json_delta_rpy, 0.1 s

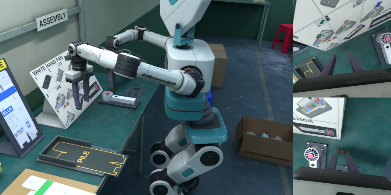R 437 -167 40, 0 0 -100, -25 -97 0, 30. L 537 160 108, 0 0 -100, -53 -85 0, 50. Base. Camera 235 1311 755, 0 -88 -47, -100 -2 4

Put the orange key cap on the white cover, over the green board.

{"right": {"position": {"x": -0.5, "y": -0.2, "z": -6.4}}}
